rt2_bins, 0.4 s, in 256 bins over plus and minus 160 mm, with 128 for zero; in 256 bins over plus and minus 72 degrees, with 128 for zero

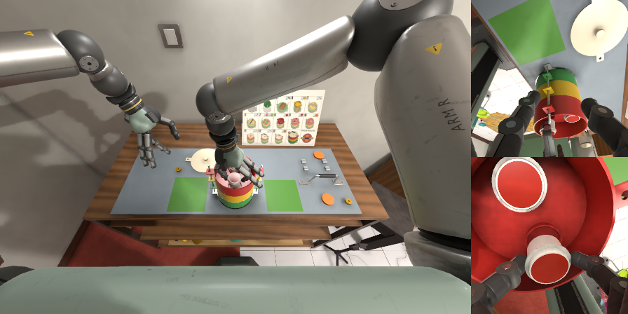R 420 4 206, -15 -16 -98, -23 -96 19, 44, tips 0 -32 145, 23 93 137, 0 30 147, -23 93 137. L 509 237 282, -10 -36 -93, 90 -42 6, 45, tips 0 44 145, 23 -92 137, 0 -18 157, -23 -92 137. Base. Head 0 52. Camera 131 2 700, 61 0 -79, 0 -100 0

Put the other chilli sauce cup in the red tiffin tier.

0 128 126 128 128 128 128 196 128 128 128 128 128 128 128 128 128 128 128 128 128 128 128 128 128 128 164 128 128 128 128 128 128 128 128 128 128 128 128 128 128 128 128 128
